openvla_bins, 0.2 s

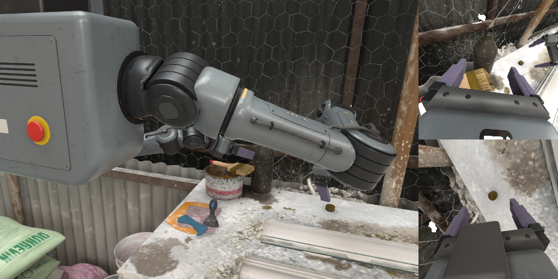R 395 151 953, 36 77 53, -55 63 -54, 94. L 118 40 1051, 82 26 50, 45 25 -86, 94. Base. Camera 498, 2 -96 -27

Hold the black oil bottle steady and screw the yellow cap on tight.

128 136 130 128 128 128 255 128 136 130 128 128 128 255 128 128 128
